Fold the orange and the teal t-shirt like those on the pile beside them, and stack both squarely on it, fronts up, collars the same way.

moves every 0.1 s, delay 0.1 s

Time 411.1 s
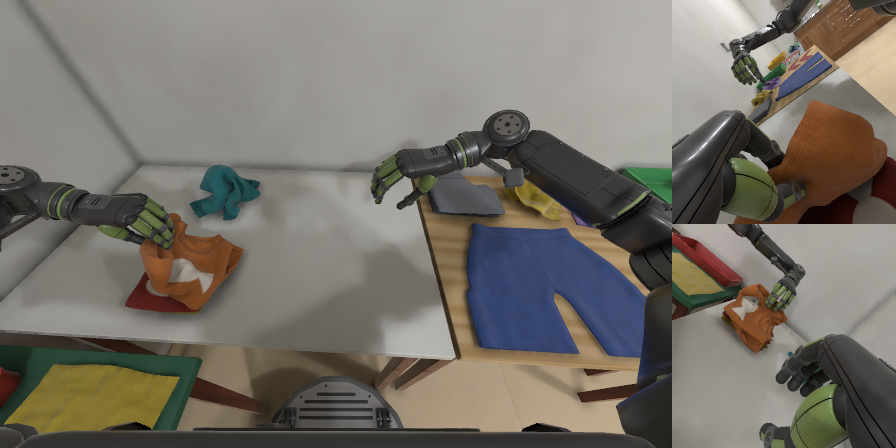C548 R526583343457590497410457493043t515518624i521575625m504575625r488576621l472578609e612563290 L410595326544590500410544498003t520467625i522448626m508451626r488453622l472451609e366560255

L490507499501500496500
L490509500500500495500
L490510500500501494500
L490511500500501494500
L490511499500500494500e502505506
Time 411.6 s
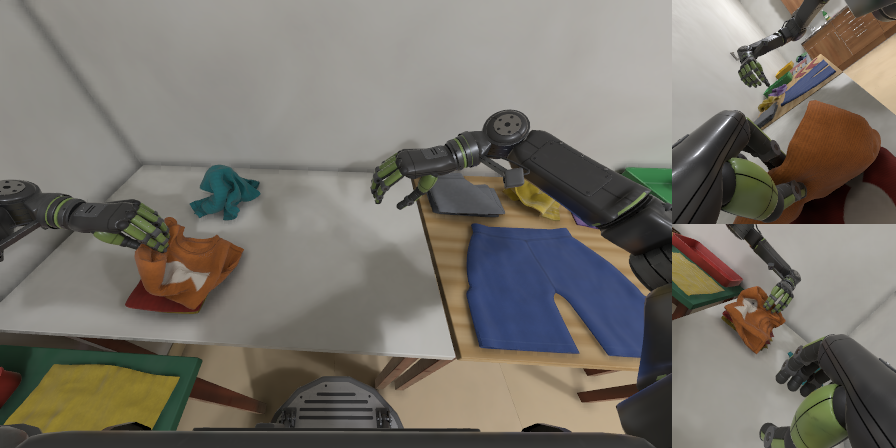C548 R526583343457590497410457493043t515518624i521575625m504575625r488576621l472578609e612563290 L405600326552586501414552499003t520467625i522448626m508451626r488453622l472451609e366563257

L490512499500500494500e502504507
Re501498500 L491512500500500495500e504508506
L492512500500500495500e504511508
R501499499 L493512499500500495500
L494512499500500496500
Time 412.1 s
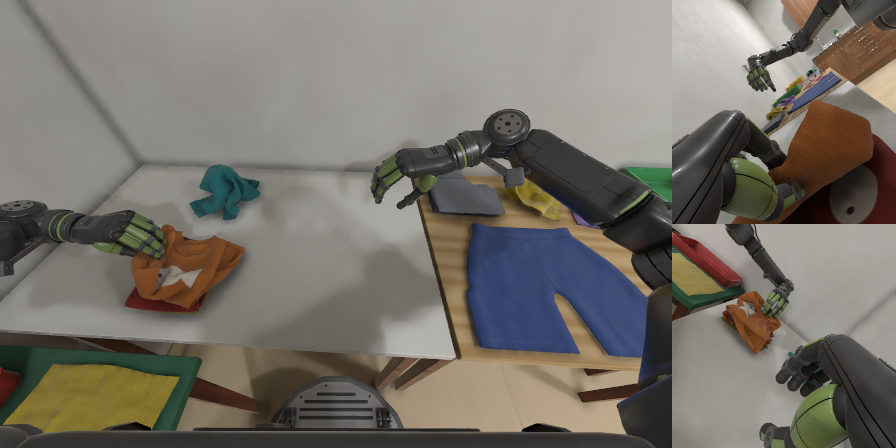C548 R526583343457590497410457493043t515518624i521575625m504575625r488576621l472578609e612562290 L399606326561579501421561499003t520467625i522448626m508451626r488453622l472451609e368566260

L496511499500500497500
L497508499500500497500
L499504499
L500501499
hold
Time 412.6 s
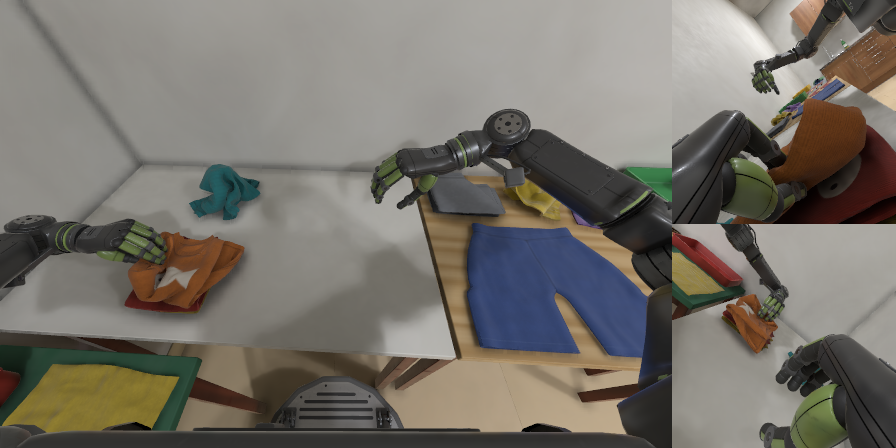C548 R526583343457590497410457493043t515518624i521575625m504575625r488576621l472578609e612562290 L397611326566575500425566499003t520467625i522448626m508451626r488453622l472451609e370570263

hold
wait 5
L499497500t500462481
L497496500501500501500t498473489i498513494m496505496r499494500l499494501
L496496499501500502500t496494497i500496499m496491499r499485500l498485501
L495496499500500502500t495508500i500486500m498483499r500482500l499478501
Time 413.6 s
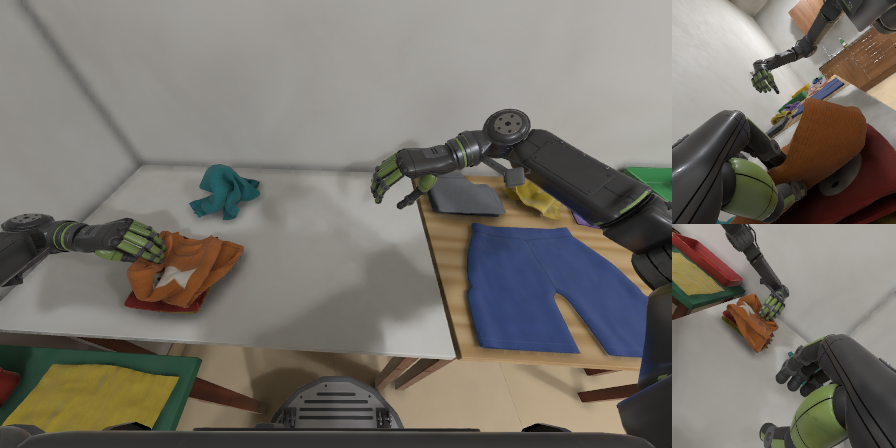C548 R526583343457590497410457493043t515518624i521575625m504575625r488576621l472578609e612562290 L396611326565576501424565499003t519466625i521446627m506449626r487450622l472448610e370570263

L494496499500500502500t496511500i500484500m499486500l501484500
L494496499500500502500t497512500i500486498m499486499r501491500l502492499
L494496500500500502500t499506500i500494499m499494500r500494500l501497499
L495497500500500502500t500501500i500500499
L496498499500500502500m500501500
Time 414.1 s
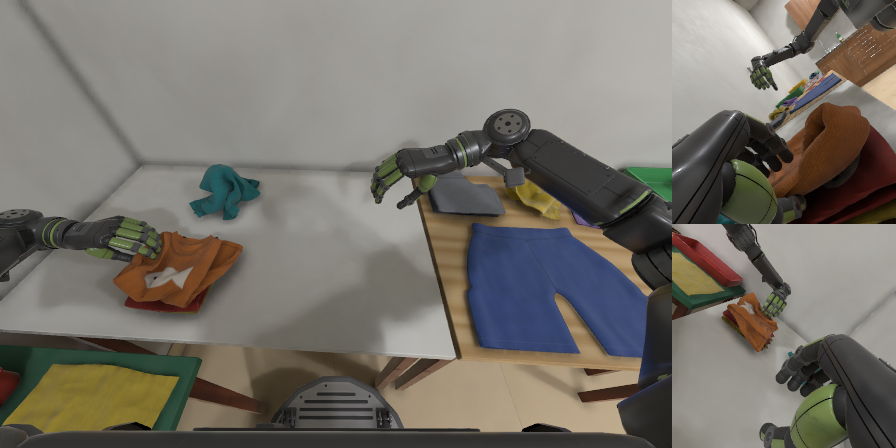C548 R526583343457590497410457493043t515518624i521575625m504575625r488576621l472578609e612562290 L392610326562578501422562499033t515477624i521429625m504430625r487432622l472430610e370569264

L495498499500500502500t500498500
L491498499500500503500
L487497499500500503500
L485496499500500504500
L484495500500500505500
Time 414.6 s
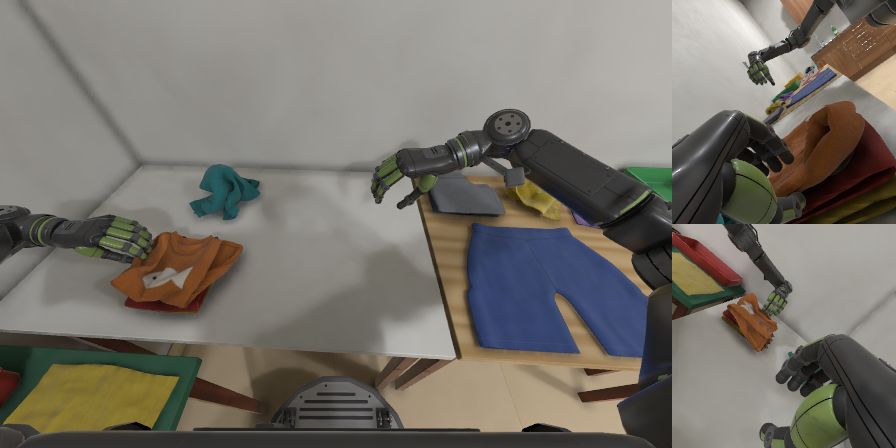C548 R527583343457590497410457493043t515518624i521575625m504575625r488576621l472578609e612562290 L386609326558581501419558499029t515475624i521431625m504431625r487430622l472429610e370569265

L485494500500500505500
L487493499500500505500
L491491499500500507500
L494488499500500509500
L495486499500500510500
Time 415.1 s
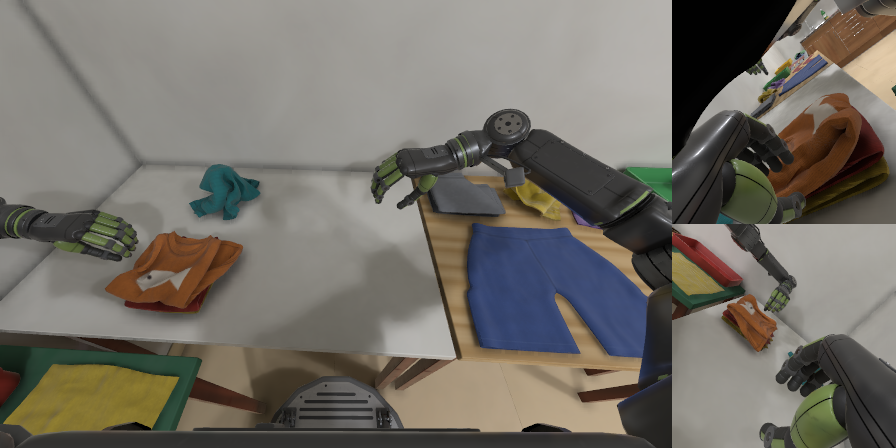C548 R527583343457590497410457493043t515518624i521575625m504575625r488576621l472578609e612562290 L379606327549587501413549499029t515475624i521431625m504431625r487430622l472429610e371567268

L496485499500500510500
L498485499500500509500
L499485499500500508500
L500485499500500507500
L501486499500500505500
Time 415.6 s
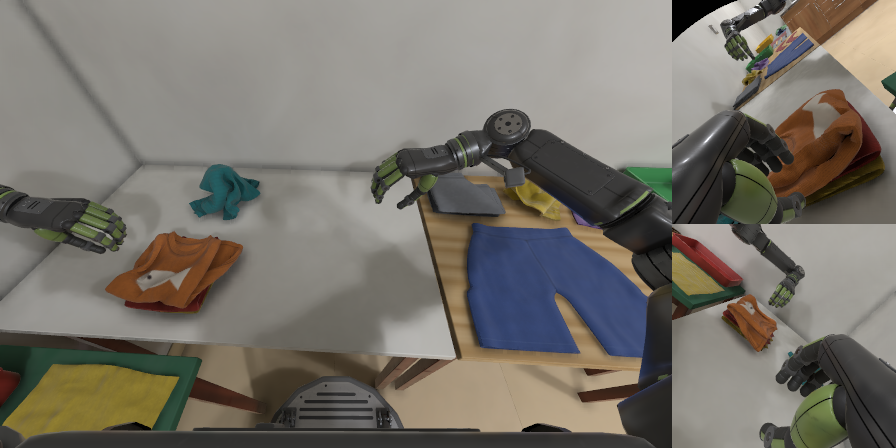C548 R527583343457590497410457493043t515518624i521575625m504575625r488576621l472578609e612562290 L376599326533594500406533499029t515475624i521431625m504431625r487430622l472429610e369561264

L501491499500500503500
hold
L501499499
hold
L503498499t500505500i500495500m500495500r500495500l501495500
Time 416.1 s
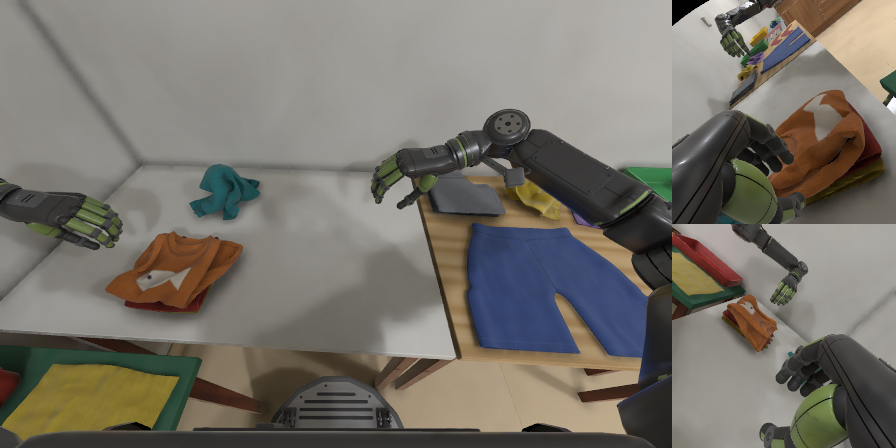C548 R527583343457590497410457493043t515518624i521575625m504575625r488576621l472578609e612562290 L376597326530596500404530499029t515475624i521431625m504431625r487430622l472429610e368560263

L509495501500500502500
L516492503500501504500
L521490503500501505500e498493496
L524490504500501505500
L525491505500501505500
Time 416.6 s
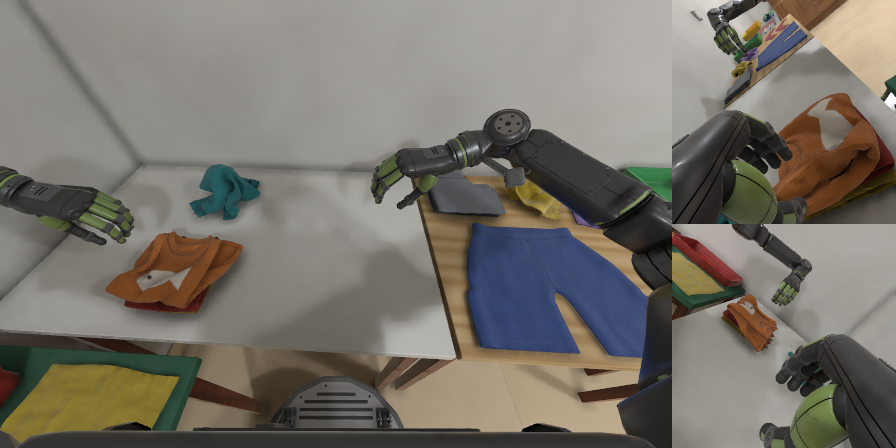C548 R527583343457590497410457493043t515518624i521575625m504575625r488576621l472578609e612562290 L383594328524597500403524500039t515480624i521426625m504426625r487425622l473424610e367558262

L527493505500500506500
L529495506501500506500
L530496506501501505500
L532498507500501504500
L534500507500500504500
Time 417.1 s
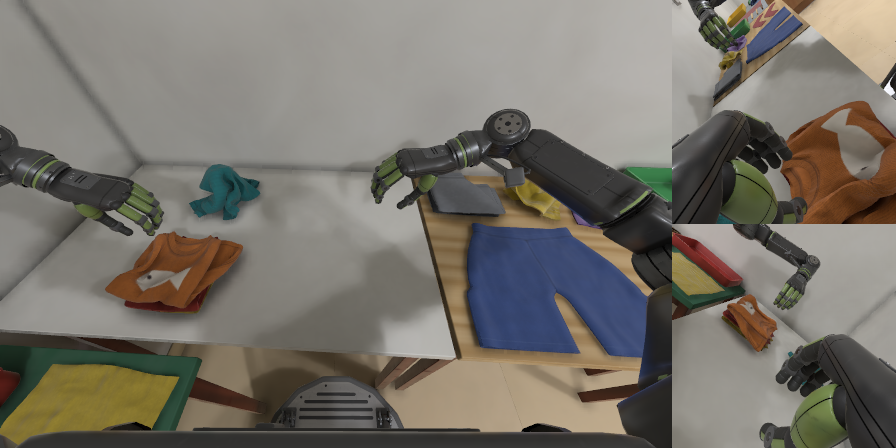C548 R526583343457590497410457493043t515518624i521575625m504575625r488576621l472578609e612562290 L398592332513599500401513501039t515480624i521426625m504426625r487425622l473424610e368557263

L535502508500500504500
L534503508500500504500
L534504507500500504500
L533505507501500504500
L531505506501500504500e506501513
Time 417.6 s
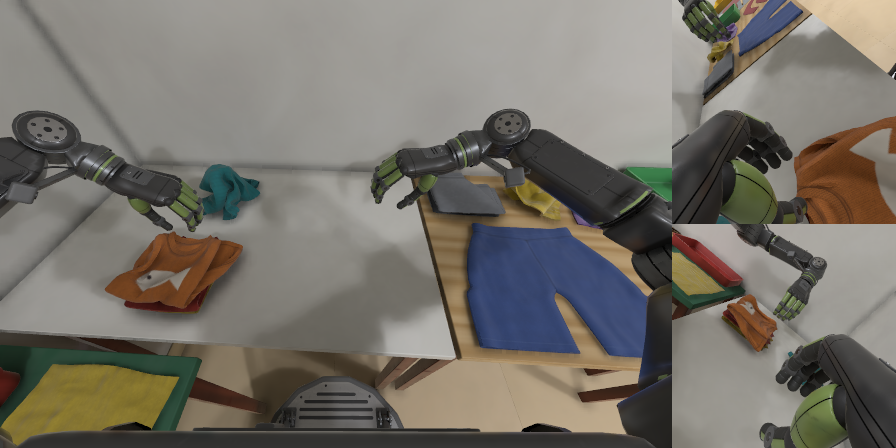C548 R526583343457590497410457493043t515518624i521575625m504575625r488576621l472578609e612562290 L416594336505600499400505501039t515480624i521426625m504426625r487425622l473424610e370560270

L529506505500500504500
L526507504500500504500
L524509503500500504500
L520512502500500504500
L518515501501500505500
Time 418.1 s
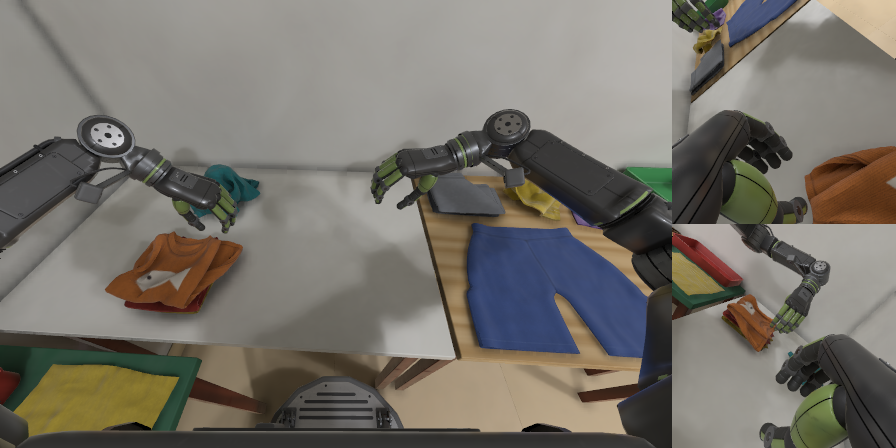C548 R526583343457590497410457493043t515518624i521575625m504575625r488576621l472578609e612562290 L430599339497600499400497501039t515480624i521426625m504426625r487425622l473424610e374561277

L516516501501499505500
L514514501500500504500
L508507500
hold
hold
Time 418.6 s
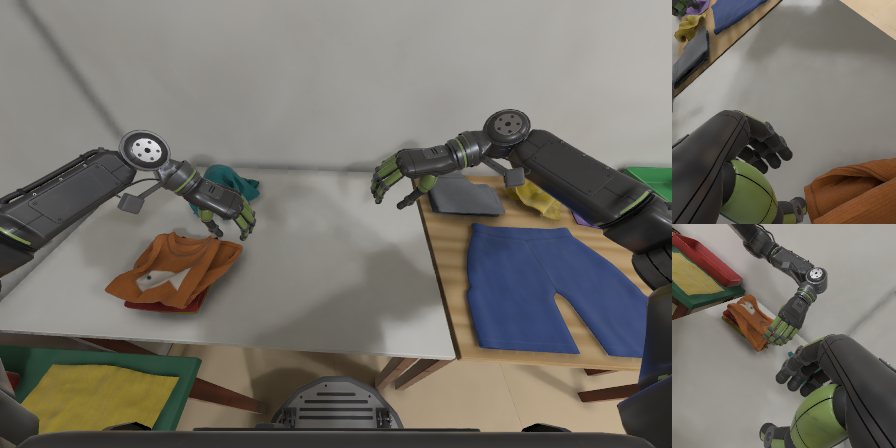C548 R526583343457590497410457493043t515518624i521575625m504575625r488576621l472578609e612562290 L436606340490600500401490501039t515480624i521426625m504426625r487425622l473424610e377564282

L500499499
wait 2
L500500499
hold
L499499499
hold
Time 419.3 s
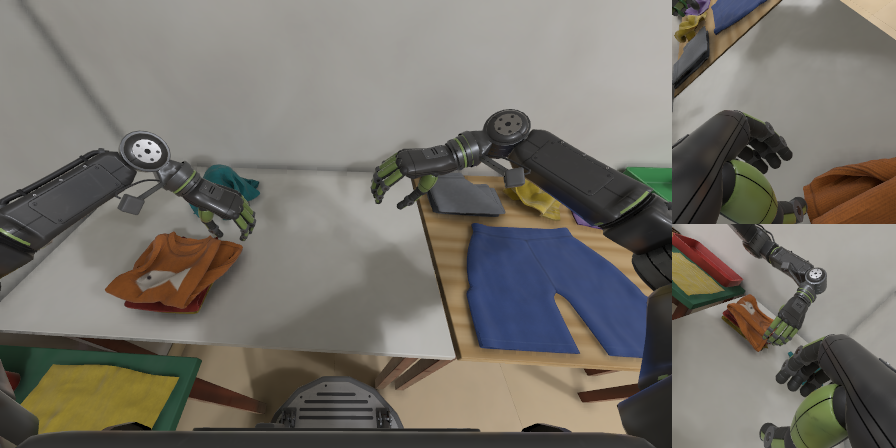C548 R526583343457590497410457493043t515518624i521575625m504575625r488576621l472578609e612562290 L436606340490600500400490501039t515480624i521426625m504426625r487425622l473424610e377564282

hold
L501500500499500503500
L502502500498500505500
L503504500498500506500
L503506501498500508500
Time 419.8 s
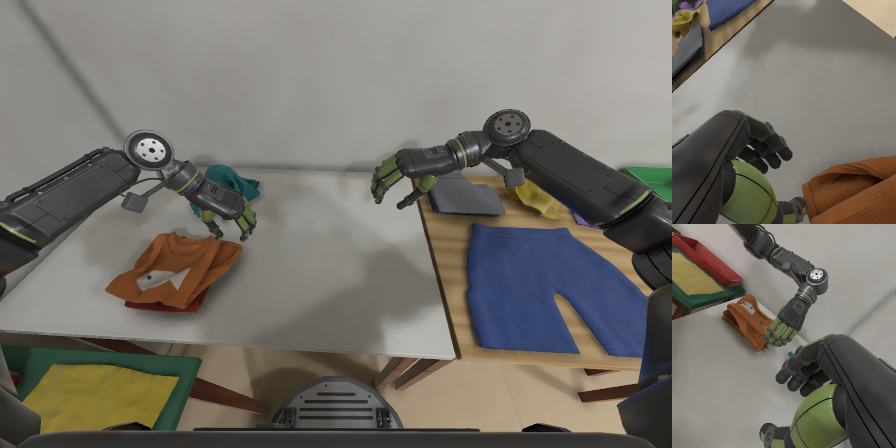C548 R526583343457590497410457493043t515518624i521575625m504575625r488576621l472578609e612562290 L436607340486599498401486502039t515480624i521426625m504426625r487425622l473424610e378564283

L503508501497500509500
L502510501496500509500
L502512500496501509500
L502513500497501509500
L501514500498500508500
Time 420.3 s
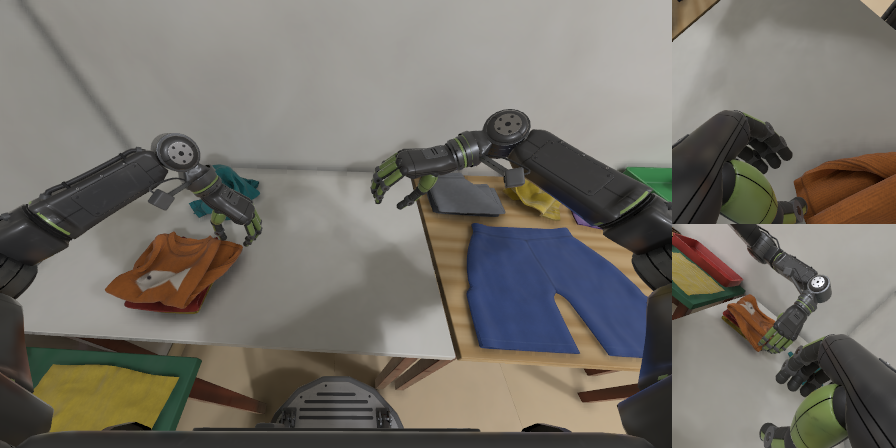C548 R526583343457590497410457493043t515518624i521575625m504575625r488576621l472578609e612562290 L437612341471595492404471504039t515480624i521426625m504426625r487425622l473424610e383565290

L500515500498500506500
L499515500499501505500e506501506
L499514500499501504500
L499510499
L499505498
